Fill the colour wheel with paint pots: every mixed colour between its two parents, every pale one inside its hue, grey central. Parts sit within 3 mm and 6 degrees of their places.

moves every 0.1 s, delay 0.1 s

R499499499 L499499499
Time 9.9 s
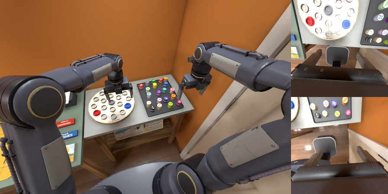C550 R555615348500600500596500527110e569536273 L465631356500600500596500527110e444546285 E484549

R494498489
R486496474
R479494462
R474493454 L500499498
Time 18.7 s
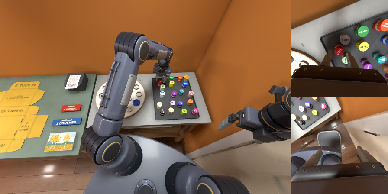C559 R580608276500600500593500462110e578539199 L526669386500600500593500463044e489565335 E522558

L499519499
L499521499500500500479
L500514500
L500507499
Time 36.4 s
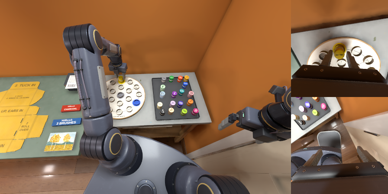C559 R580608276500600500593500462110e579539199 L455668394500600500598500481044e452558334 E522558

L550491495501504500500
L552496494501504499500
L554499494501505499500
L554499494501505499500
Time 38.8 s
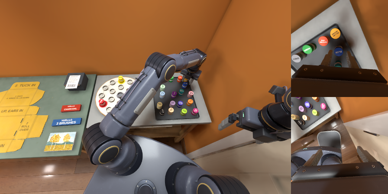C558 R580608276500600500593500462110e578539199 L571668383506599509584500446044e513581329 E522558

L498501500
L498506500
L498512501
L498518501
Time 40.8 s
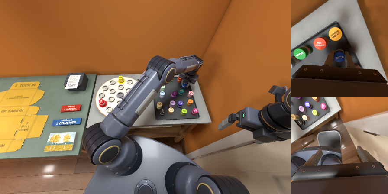C559 R580608276500600500593500462110e578539199 L571678383505599509584501446031e514586331 E522558

L498473499
L492463496
L484461493
L470470488499499500500
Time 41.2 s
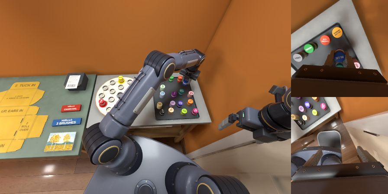C559 R580608276500600500593500462110e578539199 L567664382506599510584501446031e510575328 E522558

L457482483
L450492480500499500500
L449497479500499500500
L449500479
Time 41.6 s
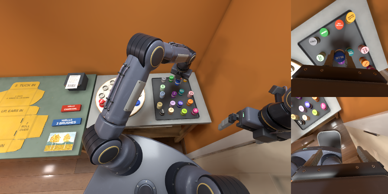C558 R580608276500600500593500462110e578539199 L548659374506599510585500448031e496557324 E522558

L450500479499498501500
L450500478
L451499479500499500500
L450499480500499500500
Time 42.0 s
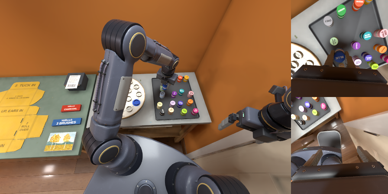C558 R580608276500600500593500462110e578539199 L526659365506599509586500450031e482547319 E522558

L449500479500498500500
L451500479
L450500479500499501500
L451501480
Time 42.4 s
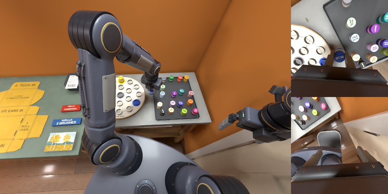C558 R580608276500600500593500462110e579539199 L505659356505599510587500451031e469540313 E522558

L451505480499499500500
L459512483
L468518486500499500500
L482520492
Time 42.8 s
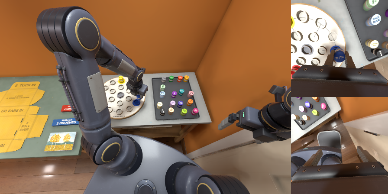C558 R580608277500600500593500462110e579539199 L487664349506599509588499453031e460539311 E522558

L493518497
L499510499
hold
hold
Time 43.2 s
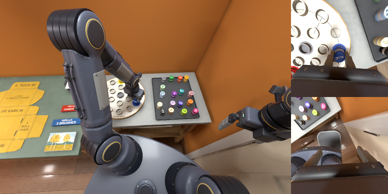C558 R580608277500600500593500462110e579539199 L485669348505599509588500453031e462541315 E522558

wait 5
L501503500
L501506500
L500510500
L499512500500500500513
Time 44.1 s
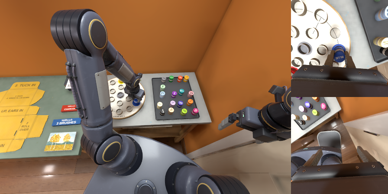C558 R580608277500600500593500462110e579539199 L485671348505599509588500453031e464542317 E522558

L500509499
hold
hold
hold
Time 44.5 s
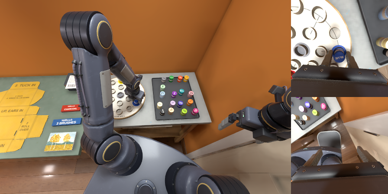C558 R580608277500600500593500462110e579539199 L485674348505599509588500453044e465543319 E522558

hold
L500485499
L503472499
L518473499500501500500
L535481499500503501500
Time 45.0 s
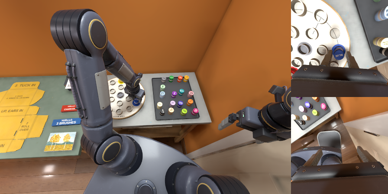C558 R580608277500600500593500462110e579539199 L487667348505599509588500453044e462539312 E522558

L546490499499504501500
L549497498498505501500
L550500498498506501500
L550500498499507501500
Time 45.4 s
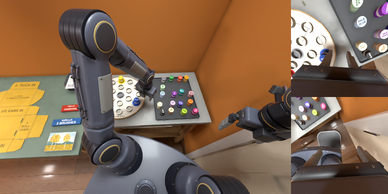C558 R580608277500600500593500462110e579539199 L507664348504600507585500447044e474541313 E522558

L551500498499507501500
L550499498499506501500
L549499498498507501500
L550499498498507501500
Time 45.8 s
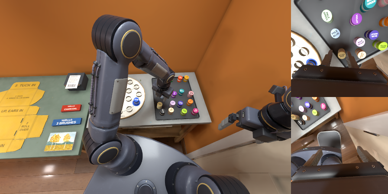C558 R580608277500600500593500462110e578539199 L529664347502600505579501438044e488546315 E522558

L550500498499507500500
L551500498499506500500
L549501498499506501500
L549502499499506501500
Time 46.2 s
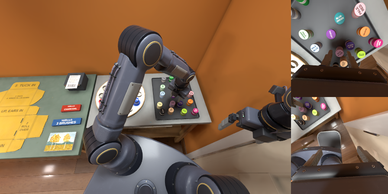C558 R580608276500600500593500462110e578539199 L552664346501600502572501431044e501555317 E522558

L544504499499505500500
L536505499499503500500
L526507499
L515509499500501499500
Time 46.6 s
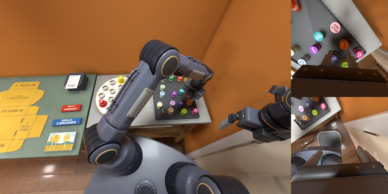C558 R580608276500600500593500462110e578539199 L570666346499600500568500426044e512564317 E522558

L506506499
hold
L499499500
L499499500500500500500
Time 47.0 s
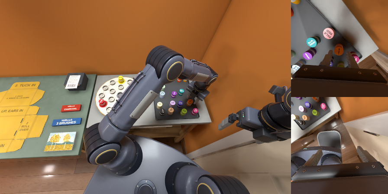C558 R580608276500600500593500462110e578539199 L573668346500600500567500426044e514566317 E522558

hold
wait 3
L498499500
hold
L498499500
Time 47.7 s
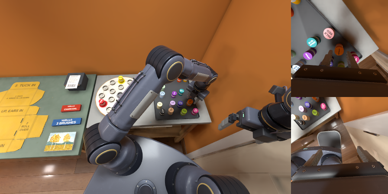C558 R580608276500600500593500462110e578539199 L572668346500600500567500426044e513566318 E522558

hold
hold
L499505499
L499512500
L499519500
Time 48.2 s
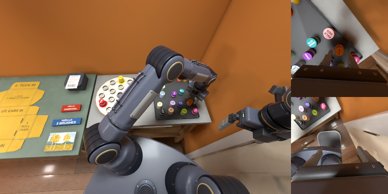C558 R580608276500600500593500462110e578539199 L572671346500600500567500426044e514568318 E522558

L499521500500500500479
L499515500
L499507500
L499502500
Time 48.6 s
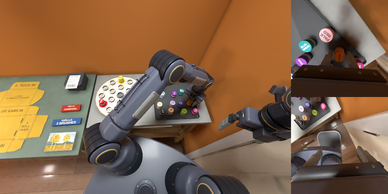C558 R580608276500600500593500462110e578539199 L572677346500600500567500426044e516571319 E522558

hold
hold
L499499499500500500490
L499499499500500500490
L499499499500500500490
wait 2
L499486500
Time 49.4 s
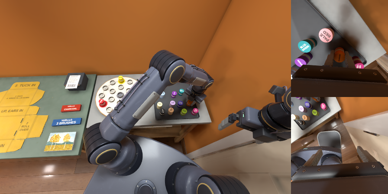C558 R580608276500600500593500462110e578539199 L572678346500600500567500426031e516571319 E522558

L497472500
L490461501500499500500
L480460503500498500500
L465470507500497500500
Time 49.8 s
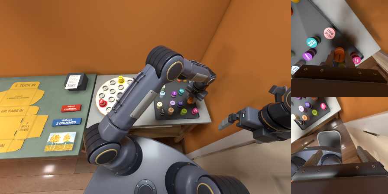C558 R580608276500600500593500462110e578539199 L570665347500600500568500427031e509562317 E522558

L451485510500495500500
L445494511500494500500
L444497511500495500500
L443499511500494500500
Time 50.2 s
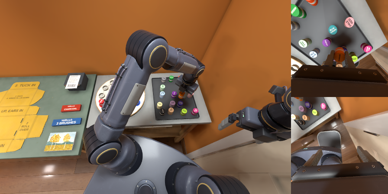C558 R580608276500600500593500462110e578539199 L549659351500600500573500432031e494551318 E522558

L446500510500494500500
L446500511500494501500
L444499511500493501500
L444499511500493500500
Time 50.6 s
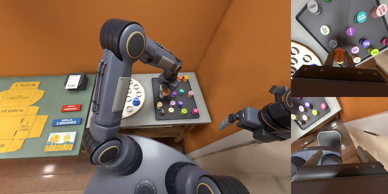C558 R580608276500600500593500462110e578539199 L525659356500600500579500439031e480546319 E522558

L445499511500493500500
L445499511500493500500
L444499511500493500500
L444500511500493501500
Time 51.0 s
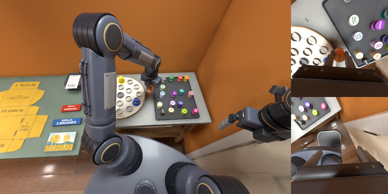C558 R580608276500600500593500462110e578539199 L501659361501600500585500448031e466543318 E522558

L445500511500493501500
L445499511500493500500
L445499511500493500500
L446499510500493500500
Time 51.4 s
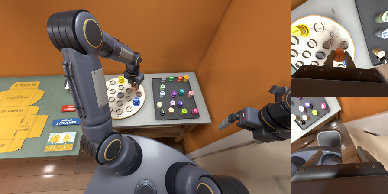C558 R580608276500600500593500462110e579539199 L477659366500600500590500457031e455543318 E522558

L446499510500493500500
L444499511500494501500
L445500511500494501500
L446501511501494500500
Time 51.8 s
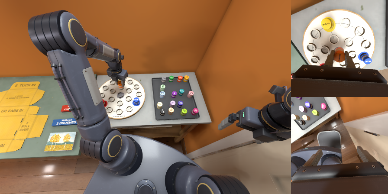C558 R580608277500600500593500462110e579539199 L453659372500600499594500466031e446544318 E522558

L448503510501495500500
L454510509500496500500
L462518507500497501500
L478521504
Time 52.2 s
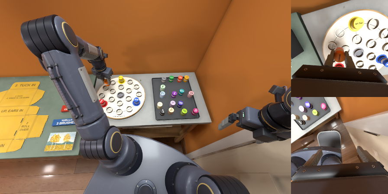C558 R580608277500600500593500462110e579539199 L434662376501600500596499473031e440548321 E522558

L492519501
L499511499
hold
hold
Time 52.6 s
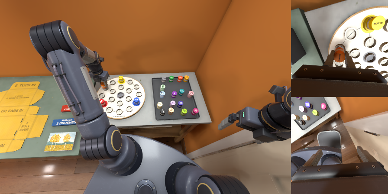C559 R580608276500600500593500462110e579539199 L428670377500600500596500474031e438553325 E522558

hold
L500499499
hold
L501499499
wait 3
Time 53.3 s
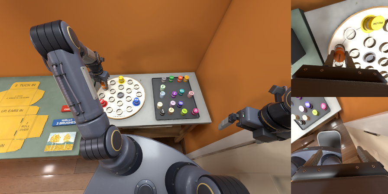C559 R580608277500600500593500462110e579539199 L428670377500600500596500474031e438553325 E522558

L501502499
L501505499
L500510499
L500512499500500499513
L500508500
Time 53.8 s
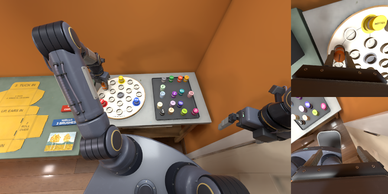C558 R580608277500600500593500462110e579539199 L428673377500600500596500474031e438555328 E522558

L500502499
hold
hold
hold
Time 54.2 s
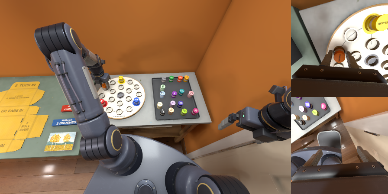C559 R580608277500600500593500462110e579539199 L428674377500600500596500474044e438555328 E522558

L500484499
L504470500
L522472503
L541483506500501500500
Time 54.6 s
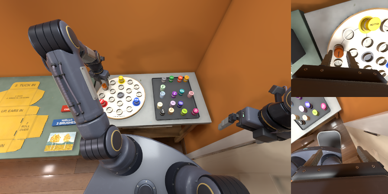C558 R580608277500600500593500462110e579539199 L432666378500600500596500474044e440551324 E522558

L552491508500502500500
L553497508500502500500
L555499508500503500500
L555499508500503500500
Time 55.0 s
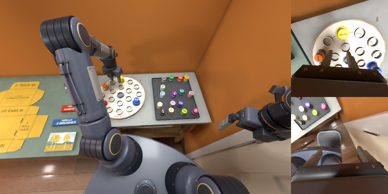C559 R580608277500600500593500462110e579539199 L455663382500600500595500470044e450550326 E522558

L555500508500503500500
L554500508500503500500
L553499508500503500500e531507508
L554499509501503500500
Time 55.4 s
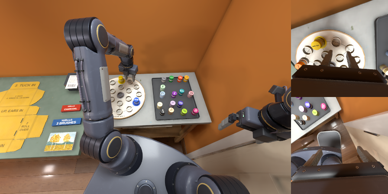C559 R580608276500600500593500462110e579539199 L479664385500600500594500466044e463552330 E522558

L554499509501503500500
L553499508500503499500
L555499508500503499500
L554500508500503500500
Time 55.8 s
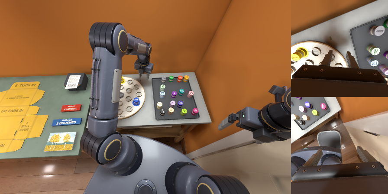C559 R580608276500600500593500462110e579539199 L504663389500600500592500462044e476558333 E522558

L552500508500503500500
L553499509500503499500
L554500509501503499500
L553501508501502500500
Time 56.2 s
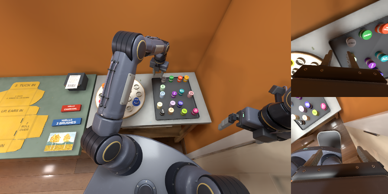C559 R580608276500600500593500462110e578539199 L527664393500600500591500458044e490567336 E522558

L548503507500502500500
L542506506
L529509505
L518509503
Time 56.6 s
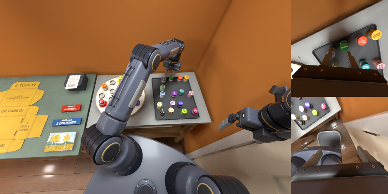C559 R580608276500600500593500462110e578539199 L545666396499600500590500456044e501581337 E522558

L507505501
L501501500
hold
hold
hold
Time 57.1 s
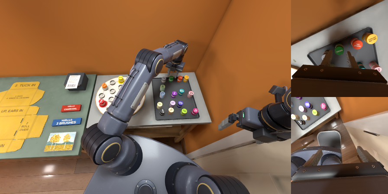C559 R580608276500600500593500462110e578539199 L547668397500600500590500456044e503583338 E522558

hold
hold
L498499500
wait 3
L500506499500501500500
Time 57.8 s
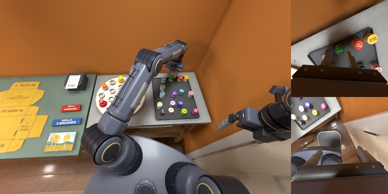C559 R580608276500600500593500462110e578539199 L547668397500600500590500456044e503583338 E522558

L500513499
L499519499
L499521499500500500479
L499515500
